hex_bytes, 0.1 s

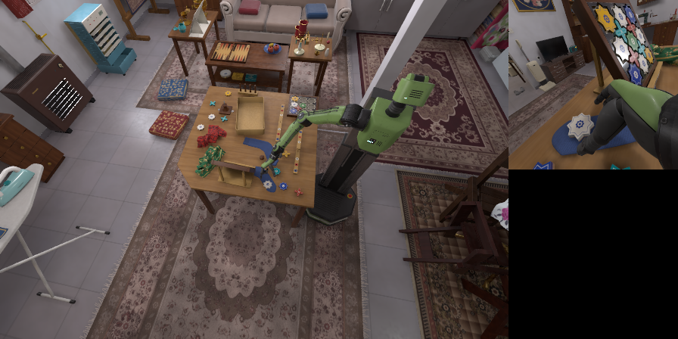R 61 1423 737, 10 71 -70, -99 0 -14, 60, tips 15 -5 124, 15 98 126, 6 43 74, -10 40 66. Base. Camera 1482, -2 87 49, 100 3 0

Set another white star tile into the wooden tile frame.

80280B804800800800609800800800800800800800800800800800800800800800
